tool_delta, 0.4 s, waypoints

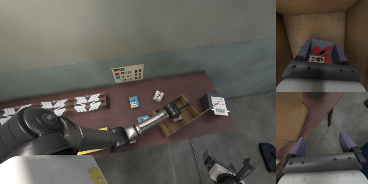R 352 583 -25, 34 74 58, 86 0 -51, 94. L 264 755 234, 44 89 12, 27 0 -96, 62. Base. Camera 778, 0 88 48, 100 0 0

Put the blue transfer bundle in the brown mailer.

L505500489500500500509 B500500500
